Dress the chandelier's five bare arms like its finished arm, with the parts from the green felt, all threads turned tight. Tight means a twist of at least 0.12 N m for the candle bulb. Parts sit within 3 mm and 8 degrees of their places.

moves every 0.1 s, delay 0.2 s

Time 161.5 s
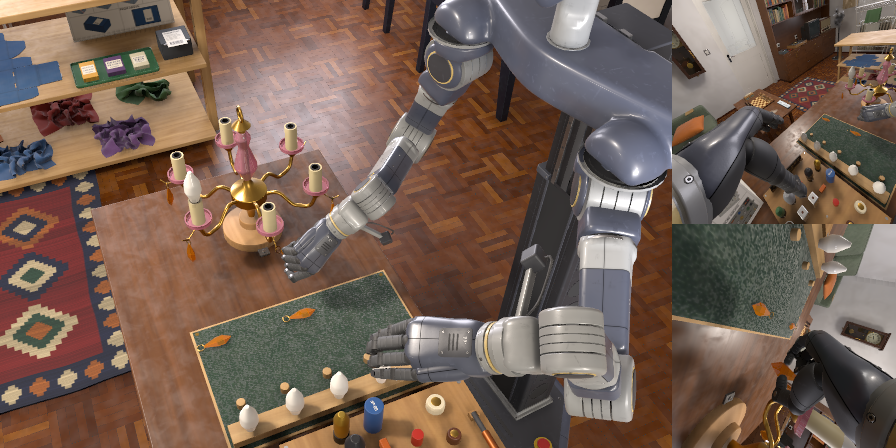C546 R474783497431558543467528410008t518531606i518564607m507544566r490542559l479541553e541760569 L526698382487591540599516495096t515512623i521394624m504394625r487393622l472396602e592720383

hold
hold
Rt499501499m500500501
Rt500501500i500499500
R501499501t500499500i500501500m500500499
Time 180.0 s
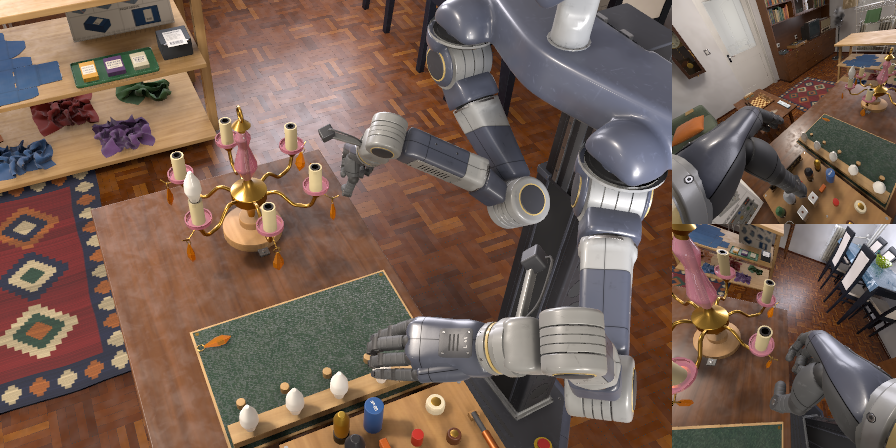C546 R501756521475596490493509599021t517522607i517572607m506544574r490540566l479539559e586741497 L526698382487591540599516495096t515512623i521394624m504394625r487393622l472396602e592720383

R489523473502489495500
R490520479502491497500
R493515486501493498500
R496509493500496499500e498498497
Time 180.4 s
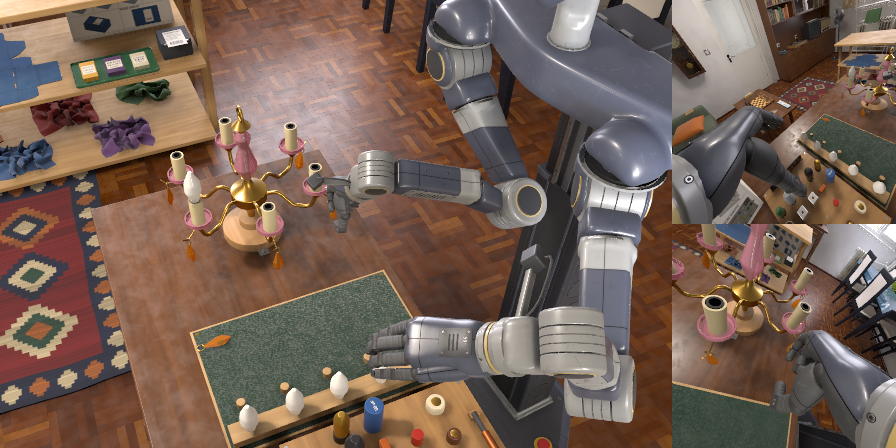C546 R497767506485598490475506597021t517522607i517572607m506544574r490540566l479539559e584742497 L526698382487591540599516495096t515512623i521394624m504394625r487393622l472396602e592720383

R498504497500498500500e499497497
hold
hold
hold
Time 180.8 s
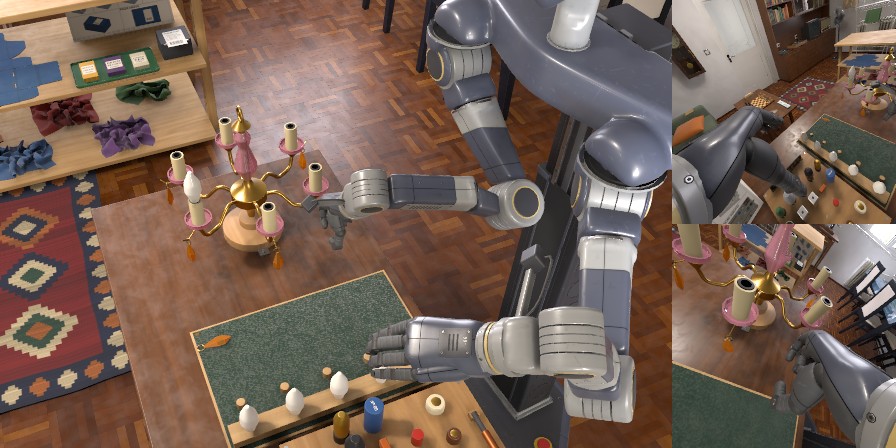C546 R494772501488599491468505595021t517522607i517572607m506544574r490540566l479539559e584742496 L526698382487591540599516495096t515512623i521394624m504394625r487393622l472396602e592720383

hold
R499502499500499499500
R497506495501497499500
R494513489501495498500
R491519483502493497500
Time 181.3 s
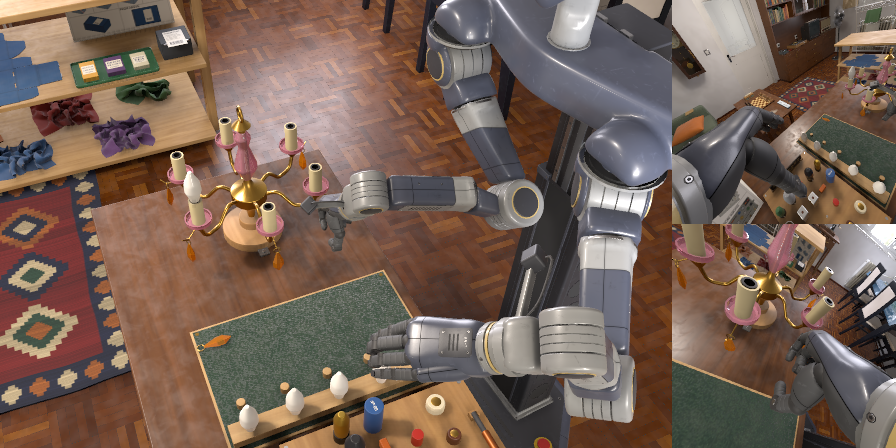C546 R494772500488599491467505594021t517522607i517572607m506544574r490540566l479539559e583742496 L526698382487591540598516495096t515512623i521394624m504394625r487393622l472396602e592720383

R489524479503491497500
R488528476503490497500
R489527478503490497500
R490522482502492498500
